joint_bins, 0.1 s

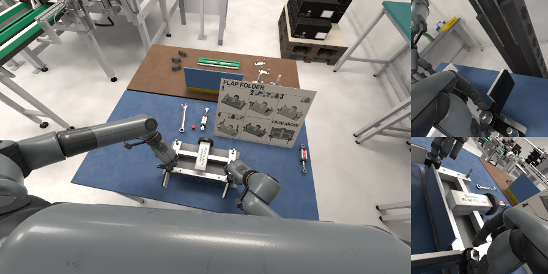R joints -23 37 -46 121 -8 -41 22, 329 -92 87, 6 2 -100, 83 56 6, 11, tips 17 27 124, 25 65 125, 6 44 75, -13 40 67. L joints 30 61 -63 105 100 -65 -94, 361 186 85, -3 -4 -100, 60 80 -5, 10, tips 16 -28 123, 25 -65 125, 6 -44 72, -13 -41 64. Torso joints 889. Base. Head 4 60. Camera 116 6 777, 50 3 -87, 7 -100 0

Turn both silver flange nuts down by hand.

159 152 109 129 171 140 101 30 128 128 128 128 128 128 128 128 128 128 128 128 117 137 132 138 122 153 155 27 128 128 128 128 128 128 128 128 128 128 128 128 128 128 128 128 128 128
